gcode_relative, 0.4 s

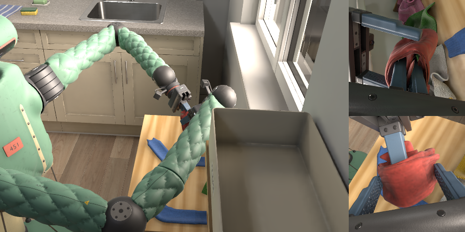R 658 328 179, -54 40 -74, 60 80 0, 82. L 656 327 177, 72 -54 -44, -33 29 -90, 4. Camera 897 -750 933, -23 79 -56, 96 29 3

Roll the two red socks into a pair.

T1 G91 G1 X-4.5 Y3.8 Z-6.3 A-0.1 B0.2 C0.0 S64.7
T2 G91 G1 X0.0 Y0.1 Z0.0 A0.0 B0.0 C0.0 S0.3
